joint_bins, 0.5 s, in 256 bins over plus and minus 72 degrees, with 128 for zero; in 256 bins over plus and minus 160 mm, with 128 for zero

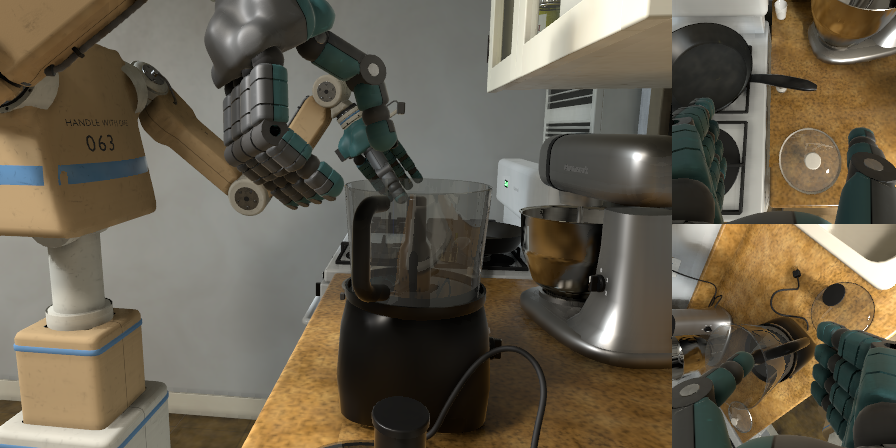R joints 40 64 94 -112 98 -22, 614 -449 321, 50 12 -86, -65 -60 -47, 75, tips 0 -52 181, 43 49 183, 14 49 183, -14 49 183, -43 49 183. L joints 40 15 106 13 -108 105, 658 228 213, 58 0 -82, 0 -100 0, 156, tips 0 97 180, 43 -93 183, 14 -93 183, -14 -93 183, -43 -93 183. Torso joints 603. Camera 684 -971 346, -14 97 -18, 99 14 0

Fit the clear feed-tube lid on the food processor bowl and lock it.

119 136 97 144 104 27 128 128 128 128 128 128 128 128 128 128 128 128 128 128 128 128 128 128 128 128 128 128 255 128 128 128 128 128 128 128 128 128 128 128 128 128 128 128 128
